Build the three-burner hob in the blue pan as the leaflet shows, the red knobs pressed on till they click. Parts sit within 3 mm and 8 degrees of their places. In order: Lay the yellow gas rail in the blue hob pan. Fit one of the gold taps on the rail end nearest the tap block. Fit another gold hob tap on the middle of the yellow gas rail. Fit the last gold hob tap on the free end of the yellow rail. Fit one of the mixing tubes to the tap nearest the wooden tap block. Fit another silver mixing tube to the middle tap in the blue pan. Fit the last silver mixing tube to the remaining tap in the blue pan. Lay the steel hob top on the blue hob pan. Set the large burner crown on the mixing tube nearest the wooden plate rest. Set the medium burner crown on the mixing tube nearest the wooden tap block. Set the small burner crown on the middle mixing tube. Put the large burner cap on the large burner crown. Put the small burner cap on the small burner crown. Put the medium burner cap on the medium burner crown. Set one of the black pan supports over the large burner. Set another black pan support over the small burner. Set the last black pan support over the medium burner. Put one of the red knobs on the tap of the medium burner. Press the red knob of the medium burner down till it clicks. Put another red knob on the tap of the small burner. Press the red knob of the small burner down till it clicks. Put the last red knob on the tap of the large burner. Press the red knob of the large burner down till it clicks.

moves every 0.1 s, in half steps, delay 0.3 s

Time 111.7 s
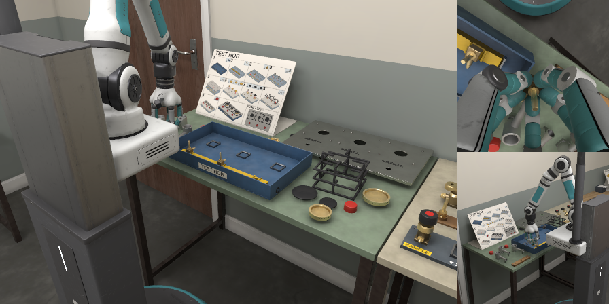C528 R447634537493599492449503586015t500485646i514495646m509512646r490513646l484495646e439486487

R584488435
R586488435
R586490437
R586490437498498498500
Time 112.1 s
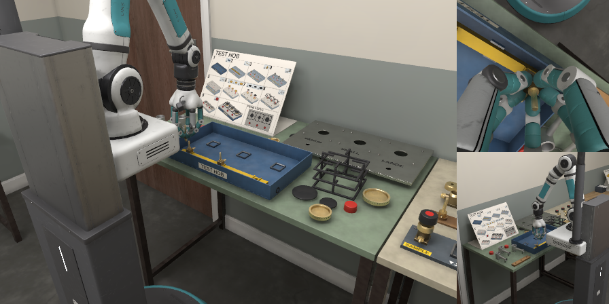C528 R468631522493599493448502585015t500485646i514495646m509512646r490513646l484495646e443484478

R588488437
R588488437r515484487
R588488435
R588488437
